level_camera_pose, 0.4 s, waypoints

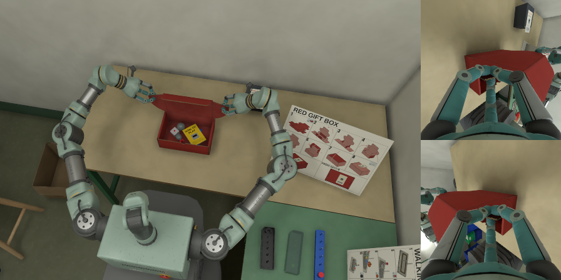R 70 1206 827, -65 69 31, 45 68 -57, 0, tips 0 -6 146, 6 3 146, -9 5 146. L -254 1206 884, 72 69 7, 62 -69 38, 0, tips 0 5 147, 6 -4 146, -10 -6 146. Base. Camera 2163, 0 88 48, 100 0 0
R517801457435569531545568443000t500500500i500500500m500500500 L436801471572569507562431538000t500500500i500500500m500500500 B500500500

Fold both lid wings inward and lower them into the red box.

R517802456437570533544567441009t500515490i481489486m521488486 L436802470571570509562432540010t500484490i482512486m520512486
